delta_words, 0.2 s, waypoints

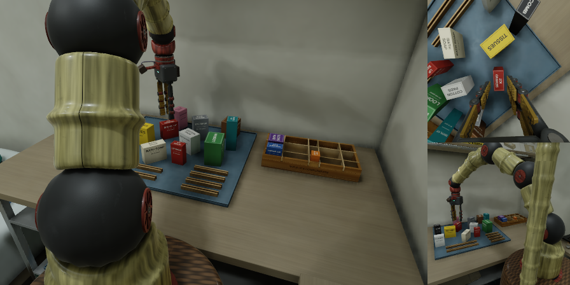R -162 403 953, 0 100 0, -50 0 87, 42. Base. Camera 515, 1 49 87, 100 -1 0

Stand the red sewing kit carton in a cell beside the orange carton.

R down 7 near 1 B500500500
